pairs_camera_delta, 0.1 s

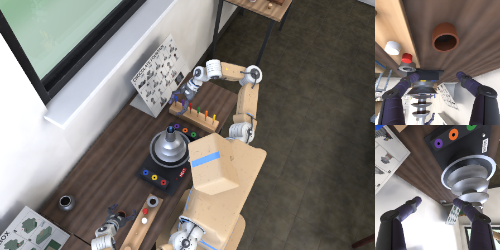R -66 -92 1642, -59 66 48, 51 75 -41, 65, tips 0 -41 146, 0 40 147. L -306 407 1544, 16 -24 96, -96 -27 10, 77, tips 0 47 146, 0 -46 147. Base. Camera 1647, 5 -50 -87

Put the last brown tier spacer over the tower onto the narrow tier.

R: position x=+0 y=+0 z=+0 grip=+1 thumb thumb_x=+0 thumb_y=+0 thumb_z=+0 index index_x=+0 index_y=+0 index_z=+0 | L: position x=-22 y=+39 z=+4 rotation rx=+0.0 ry=-0.8 rz=-1.3 grip=+1 thumb thumb_x=+0 thumb_y=+0 thumb_z=+0 index index_x=+0 index_y=+0 index_z=+0 | base forward=+0 left=+0 turn_left=+0.0
